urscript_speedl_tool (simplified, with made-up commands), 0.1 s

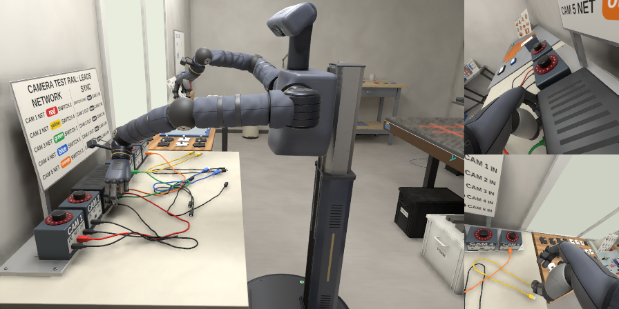R -222 243 1537, -5 100 -5, -80 0 59, 33, tips 15 23 124, 24 71 125, 6 71 125, -10 40 66, -22 39 59. L -383 495 1011, -6 100 -7, -12 6 99, 5, tips 12 -40 122, 26 -58 125, 5 -62 126, -10 -43 56, -22 -41 51. Base. Camera 544, 0 31 95, 100 -1 0

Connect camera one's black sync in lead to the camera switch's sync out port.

right: speedl(in_tool([-0.013, 0.002, -0.003, 0.00, 0.00, 0.00]), a=5)
right: rq_move(166)
right: set_thumb([0.000, 0.000, 0.000])
right: set_index([0.000, 0.000, 0.000])
right: set_middle([0.000, 0.000, 0.000])
right: set_ring([0.000, 0.000, 0.000])
right: set_little([0.000, 0.000, 0.000])
left: speedl(in_tool([0.000, 0.000, 0.000, 0.00, 0.00, 0.00]), a=5)
left: rq_move(255)
left: set_thumb([0.000, 0.000, 0.000])
left: set_index([0.000, 0.000, 0.000])
left: set_middle([0.000, 0.000, 0.000])
left: set_ring([0.000, 0.000, 0.000])
left: set_little([0.000, 0.000, 0.000])
set_base([0.000, 0.000, 0.00])
